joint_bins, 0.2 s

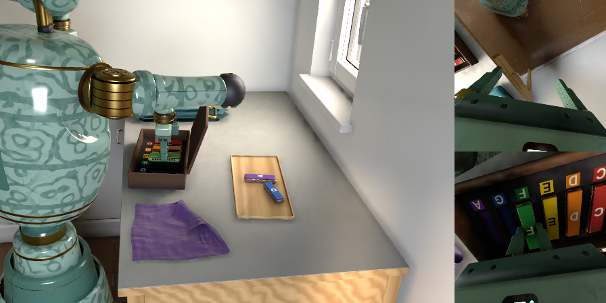R joints 93 28 -109 111 -129 85 -65, 412 -95 821, 0 1 -100, 81 59 1, 26. L joints -14 119 25 124 138 -90 69, 391 339 1033, 0 0 -100, 0 100 0, 110. Torso joints 289. Base. Camera -700 -1081 1617, 74 49 -47, 57 -82 4

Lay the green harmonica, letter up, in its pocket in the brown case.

125 127 126 125 125 126 129 0 128 128 128 128 128 128 128 255 128 128 128 128
